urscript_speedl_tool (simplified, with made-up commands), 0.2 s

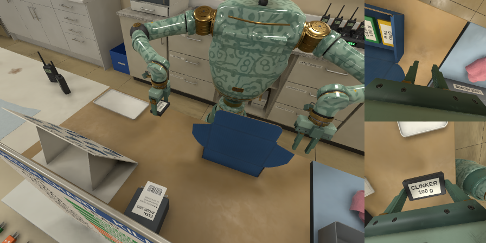R -79 588 669, -1 100 2, 43 -2 90, 94. L 470 559 419, -10 97 -24, 93 1 -37, 35. Base. Camera 717, 3 72 70, 100 -4 0

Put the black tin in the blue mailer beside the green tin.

right: speedl(in_tool([-0.273, -0.028, -0.013, -0.01, 0.00, -0.07]), a=5)
right: rq_move(59)
left: speedl(in_tool([0.000, 0.000, 0.000, 0.00, 0.00, 0.00]), a=5)
left: rq_move(173)
set_base([0.000, 0.000, 0.00])
